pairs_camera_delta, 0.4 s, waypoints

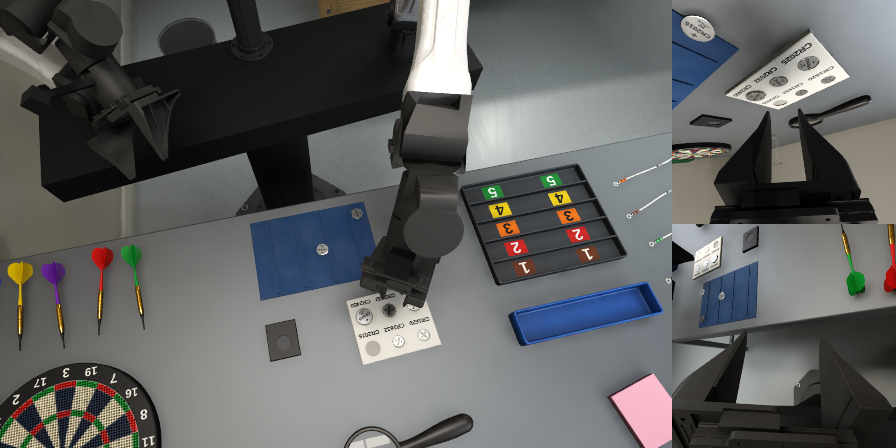R -290 -92 611, 49 79 36, -84 32 44, 75. L 86 102 583, -17 88 44, 92 30 -24, 28. Camera 631, 0 -41 -91

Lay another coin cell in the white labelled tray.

R: position x=+0 y=+0 z=+0 | L: position x=-55 y=-46 z=+20 rotation rx=+8.7 ry=+12.7 rz=+16.5
